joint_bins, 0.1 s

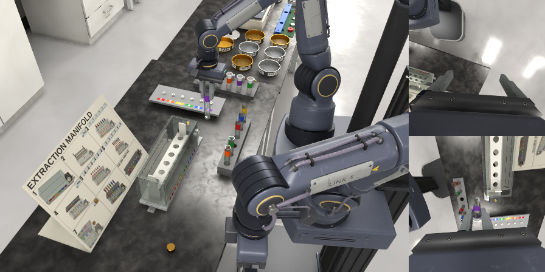R joints -22 17 -15 110 -18 58 123, 401 -193 288, -1 0 -100, 97 -26 -1, 18. L joints -9 -11 -32 95 -25 87 -23, 281 450 432, 0 0 -100, 0 100 0, 110. Torso joints 573. Base. Camera 334 807 1115, 5 -70 -71, -100 -8 0

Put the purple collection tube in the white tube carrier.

133 139 131 112 130 132 125 1 128 128 128 128 128 128 128 255 128 128 128 128
